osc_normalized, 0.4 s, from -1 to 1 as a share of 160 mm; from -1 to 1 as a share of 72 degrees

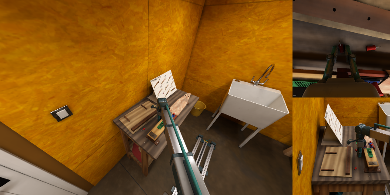R 587 538 16, 0 0 -100, 99 15 0, 22. Base. Camera 20 226 788, 60 51 -62, 65 -76 0

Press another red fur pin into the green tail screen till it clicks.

[0.000, 0.000, 0.000, 0.000, 0.000, 0.000, 1.00, 0.000, 0.000, 0.000]
